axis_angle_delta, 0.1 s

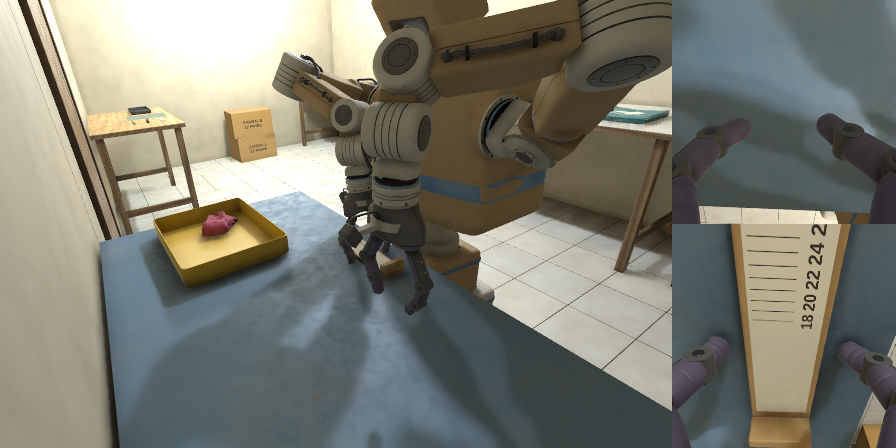R 252 56 17, -1 20 -98, -100 -3 0, 77, tips 0 -47 146, 0 47 147. L 380 336 122, 0 0 -100, 20 -98 0, 46, tips 0 31 146, 0 -31 146. Base. Camera 639 695 450, -39 -81 -43, -89 45 -5

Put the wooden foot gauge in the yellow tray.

right position: 0.0 0.0 0.0; rotation: 0.65 -0.76 -0.01 0.1; gripper: 7.1; thumb: 0.0 0.6 0.0; index: 0.0 -0.6 0.0
left position: 0.0 0.0 0.0; gripper: 4.6; thumb: 0.0 0.0 0.0; index: 0.0 0.0 0.0
base: 0.0 0.0 0.0
